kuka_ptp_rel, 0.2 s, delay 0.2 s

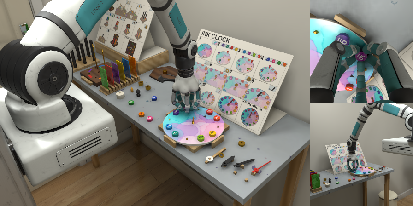R joints -15 57 92 -1 31 35, 602 143 41, 0 -1 -100, 94 -34 0, 22, tips 0 -19 146, 18 -6 146, 11 16 146, -12 15 147, -18 -6 146. Torso joints 812. Base. Camera -62 -584 721, 48 68 -55, 79 -61 -7

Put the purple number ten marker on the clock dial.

PTP_REL {A1 -1.75, A2 -3.19, A3 4.00, A4 -0.12, A5 -0.71, A6 4.08}
GRIP(26.4)
SET_thumb({thumb_x 0.0, thumb_y -1.3, thumb_z 0.3})
SET_index({index_x 3.6, index_y -1.5, index_z 0.2})
SET_middle({middle_x 0.6, middle_y 1.1, middle_z 0.0})
SET_ring({ring_x -1.6, ring_y 3.1, ring_z 0.2})
SET_little({little_x -2.6, little_y -0.8, little_z 0.0})
